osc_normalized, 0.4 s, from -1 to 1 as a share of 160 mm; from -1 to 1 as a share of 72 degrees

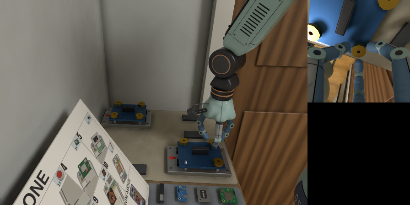R 287 -169 58, -1 1 -100, -8 -100 -1, 33, tips 0 -25 147, 21 12 146, -21 13 147. Base. Camera 448 419 519, 4 -86 -50, -100 -5 2

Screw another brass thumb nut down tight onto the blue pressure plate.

[0.000, 0.002, -0.028, 0.004, -0.004, 0.645, 0.54, 0.000, 0.000, 0.000, 0.000, 0.000, 0.000, 0.000, 0.000, 0.000, 0.000, 0.000, 0.000]
